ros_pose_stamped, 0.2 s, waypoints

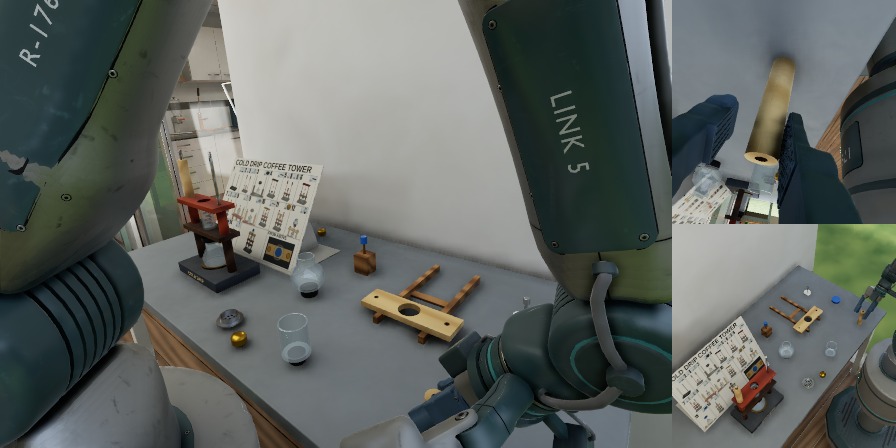R 265 -236 74, 18 54 -82, -94 33 0, 39. Base. Camera -23 -320 423, 79 51 -34, 52 -85 -7
pose: {position: {x: 0.2647, y: -0.2362, z: 0.0741}, orientation: {x: -0.552, y: 0.777, z: 0.176, w: 0.244}}
gripper: {position: 0.0393}
base: {forward: 0.0000, left: 0.0000, turn_left: 0.000}

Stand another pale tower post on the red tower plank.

pose: {position: {x: 0.2647, y: -0.2362, z: 0.0738}, orientation: {x: -0.552, y: 0.777, z: 0.177, w: 0.244}}
gripper: {position: 0.0163}
base: {forward: 0.0001, left: 0.0002, turn_left: 0.000}
